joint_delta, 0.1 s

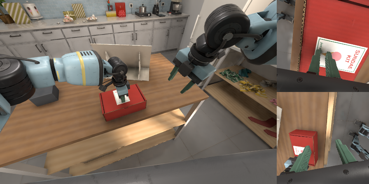R joints 135 53 -100 121 -78 79 -52, 427 -195 271, 21 15 -97, -84 -47 -26, 60. L joints 114 11 -110 77 -80 73 -12, 528 37 91, 1 0 -100, 97 25 0, 14. Torso joints 473. Base. Head -7 46. Camera 147 -9 534, 69 -8 -72, -11 -99 0

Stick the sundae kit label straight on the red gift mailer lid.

R501500501501501501501500 L517508510515511516504501 B500500500
